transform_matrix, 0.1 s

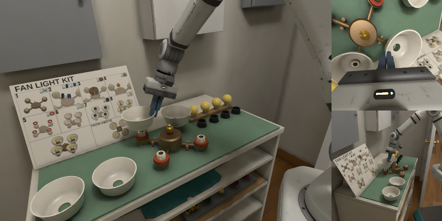R 593 -116 128, 25 27 -93, 64 68 37, 3. Base. Camera 216 378 429, 49 -76 -43, -85 -52 -7
matrix: -0.727 0.638 0.254 0.593 0.687 0.677 0.266 -0.116 -0.002 0.368 -0.930 0.128; gripper: 0.003
base: 0.000 0.000 0.000

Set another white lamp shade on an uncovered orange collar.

matrix: -0.727 0.639 0.253 0.593 0.687 0.677 0.264 -0.117 -0.003 0.365 -0.931 0.118; gripper: 0.000
